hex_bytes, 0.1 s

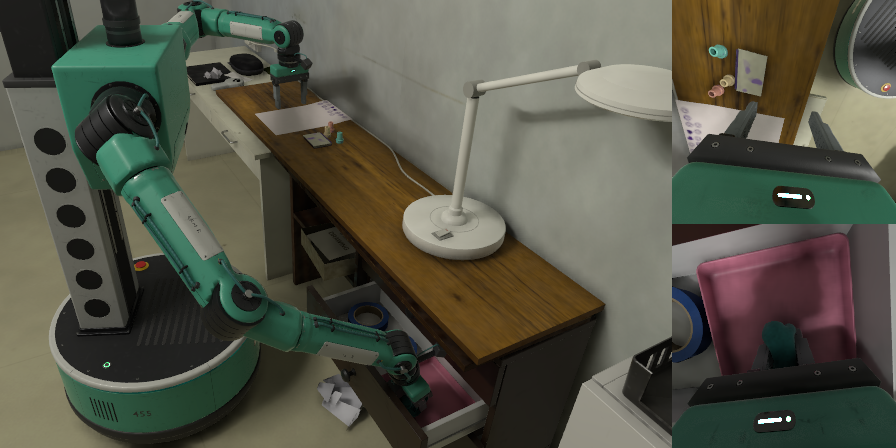R 208 1056 870, 32 93 18, 47 1 -88, 28. L -131 641 1682, 1 100 0, -88 1 -48, 77. Camera 1080, 1 55 84, 100 -2 0

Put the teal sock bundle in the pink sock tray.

80080080080080080061E8008008008008008004C4
